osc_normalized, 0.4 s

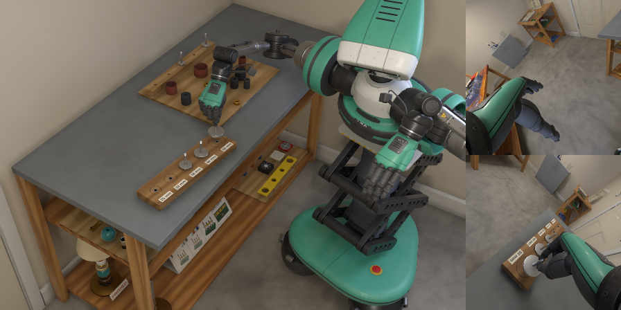R 427 -386 118, 4 1 -100, 91 41 4, 0, tips 15 37 124, 16 55 126, 6 45 63, -10 43 56, -22 41 51. L 441 250 308, 0 0 -100, -100 0 0, 96, tips 15 12 123, 21 -106 124, 4 -106 125, -13 -107 122, -28 -104 102. Base. Camera 1440 750 1337, -52 -54 -67, -73 69 1

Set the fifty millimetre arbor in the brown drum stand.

[0.003, 0.006, -0.009, -0.006, 0.007, 0.012, 1.00, 0.000, 0.000, 0.000, 0.000, 0.000, 0.000, 0.000, 0.000, 0.000, 0.000, 0.000, 0.000, 0.000, 0.000, 0.000, 0.000, 0.000, 0.000, 0.000, 0.000, 0.000, -1.00, 0.000, 0.000, 0.000, 0.000, 0.000, 0.000, 0.000, 0.000, 0.000, 0.000, 0.000, 0.000, 0.000, 0.000, 0.000, 0.000, 0.000, 0.000]
